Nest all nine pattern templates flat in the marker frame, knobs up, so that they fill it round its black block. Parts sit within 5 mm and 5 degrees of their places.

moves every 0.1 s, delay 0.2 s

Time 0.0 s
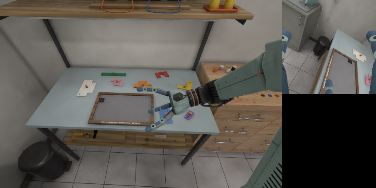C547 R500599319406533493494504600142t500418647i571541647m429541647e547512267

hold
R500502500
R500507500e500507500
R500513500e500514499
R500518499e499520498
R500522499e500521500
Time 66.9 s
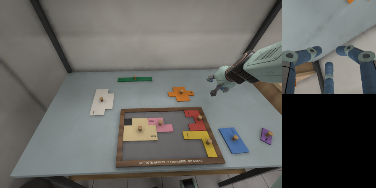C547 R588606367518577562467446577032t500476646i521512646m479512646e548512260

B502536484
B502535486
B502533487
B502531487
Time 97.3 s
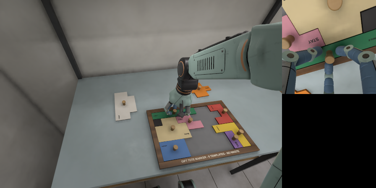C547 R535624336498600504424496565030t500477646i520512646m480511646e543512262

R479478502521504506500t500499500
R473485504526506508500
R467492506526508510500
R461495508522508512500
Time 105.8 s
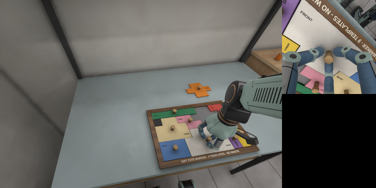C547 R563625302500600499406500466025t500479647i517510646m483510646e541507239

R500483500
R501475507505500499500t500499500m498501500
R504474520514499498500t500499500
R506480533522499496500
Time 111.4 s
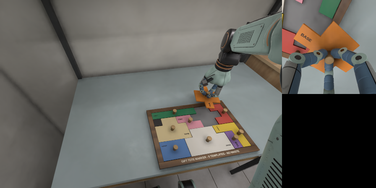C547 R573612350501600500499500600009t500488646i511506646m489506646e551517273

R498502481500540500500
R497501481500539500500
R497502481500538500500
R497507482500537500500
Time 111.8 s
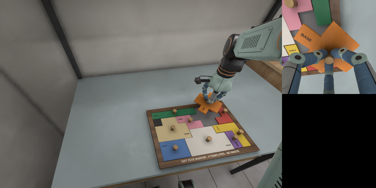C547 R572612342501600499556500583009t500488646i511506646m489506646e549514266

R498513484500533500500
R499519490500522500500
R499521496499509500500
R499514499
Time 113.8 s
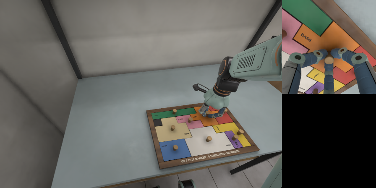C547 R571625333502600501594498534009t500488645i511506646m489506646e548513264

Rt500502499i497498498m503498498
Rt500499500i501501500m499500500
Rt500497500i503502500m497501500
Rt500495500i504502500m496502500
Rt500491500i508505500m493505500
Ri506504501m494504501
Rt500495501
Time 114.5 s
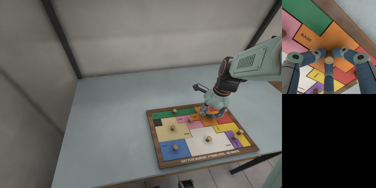C547 R571625333502600501594498534017t500484646i514508646m485508646e548513264

R500498500i502501500
R500490500
R500481499501500500500t500494500i506503500m495503500
R498471494505500499500t500485500i514508500m486508500
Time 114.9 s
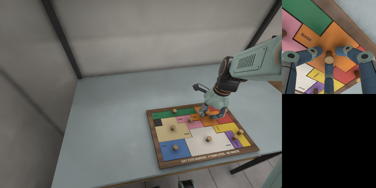C547 R571624333502600500594498534030t500477647i519511647m480511647e548513264

R497463488510500498500
R495461479517500496500m491505500
R493463473523500494500
R492465471524499494500t500499500
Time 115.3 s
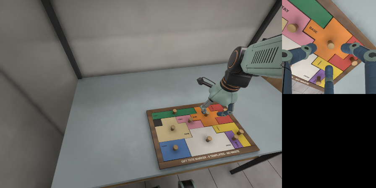C547 R570611330504599512594492534056t500464647i531518647m469518647e545509252

R493469474522499495500
R496477481517500496500
R497484488511500497500
R499492495505500499500
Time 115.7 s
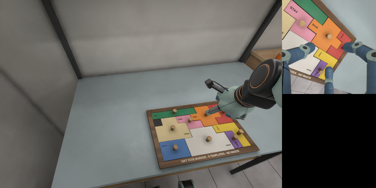C547 R568596319512588545592473528060t500462647i533519646m467519647e534509217

hold
hold
R500500500500500500500
hold
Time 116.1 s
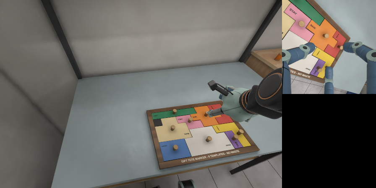C547 R567593317513585551592470526061t500462647i533519646m467519647e531511208

hold
hold
hold
hold
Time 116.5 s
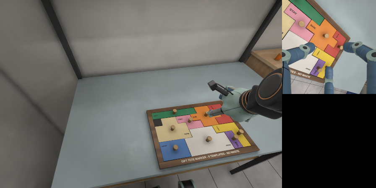C547 R567593317513585551592470526061t500462647i533519646m467519647e530511208

hold
hold
hold
hold
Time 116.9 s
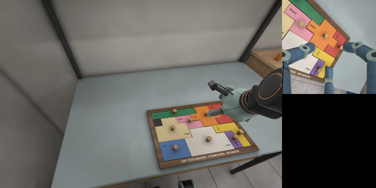C547 R567593317513585551592470526061t500462647i533519646m467519647e531511208

hold
hold
hold
hold
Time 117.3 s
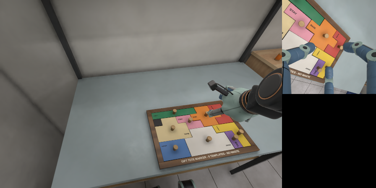C547 R567593317513585551592470526061t500462647i533519646m467519647e531511208

done
